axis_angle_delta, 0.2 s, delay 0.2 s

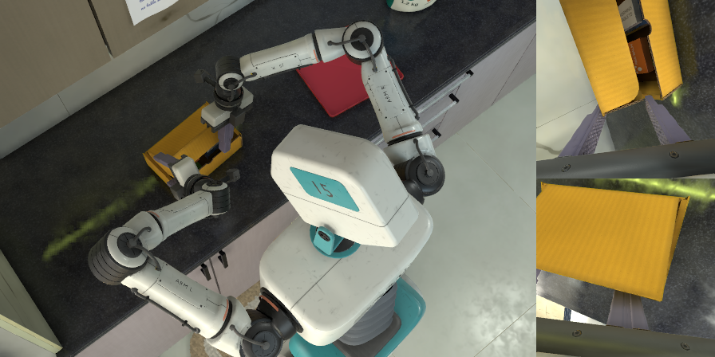R 480 -61 83, -10 24 -97, -1 -97 -24, 0. L 518 95 118, 76 0 -65, -65 14 -75, 66. Base. Camera -130 371 1619, 28 -27 -92, -70 -71 0

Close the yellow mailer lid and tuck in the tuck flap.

right position: 0.0 0.0 -0.5; rotation: -0.02 -0.98 -0.18 3.7
left position: -0.2 0.9 -0.2; rotation: 0.76 -0.03 -0.65 21.9
base: 0.0 0.0 0.0
